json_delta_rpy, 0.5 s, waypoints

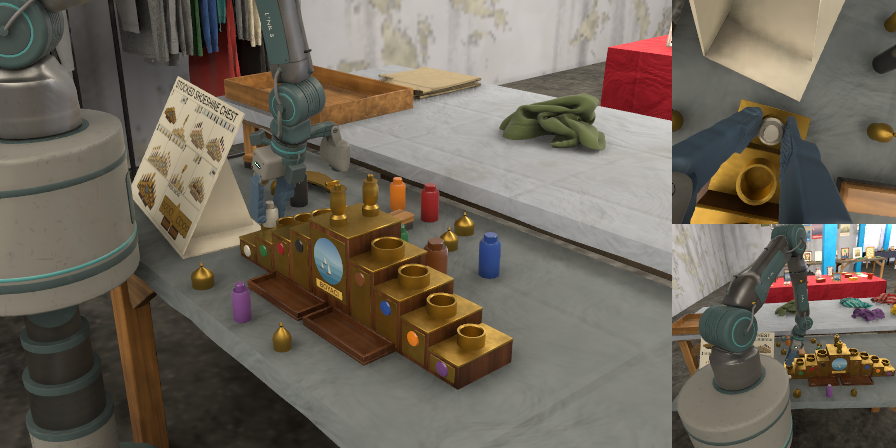R 428 -71 801, -8 36 -93, 98 19 -1, 28. Base. Camera -51 -1373 1340, 39 84 -38, 90 -43 -3

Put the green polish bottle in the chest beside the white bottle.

{"arm": {"position": {"x": 0.9, "y": 0.2, "z": -1.4}, "rotation": {"roll": -0.4, "pitch": -0.2, "yaw": 0.0}, "grip": 0.45}}
